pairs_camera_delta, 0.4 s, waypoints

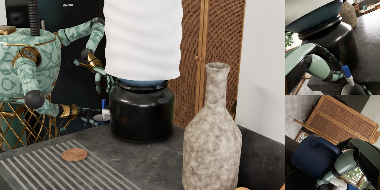R -185 111 1856, 92 39 -6, 21 -36 91, 73, tips 13 -7 104, 18 79 106, 4 80 106. L -167 -18 1808, 2 99 -15, -87 9 48, 29, tips 13 -18 105, 17 -60 106, 4 -61 105. Camera 735, 1 -94 -34

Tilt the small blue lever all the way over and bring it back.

R: position x=-19 y=-4 z=+8 rotation rx=+0.1 ry=-2.7 rz=-0.9 grip=-16 thumb thumb_x=+0 thumb_y=+24 thumb_z=+3 index index_x=+0 index_y=-20 index_z=+0 middle middle_x=-1 middle_y=-13 middle_z=-1 | L: position x=-1 y=-28 z=+15 rotation rx=-0.4 ry=+0.5 rz=+0.2 grip=+1 thumb thumb_x=+0 thumb_y=+0 thumb_z=+0 index index_x=+0 index_y=+0 index_z=+0 middle middle_x=+0 middle_y=+0 middle_z=+0
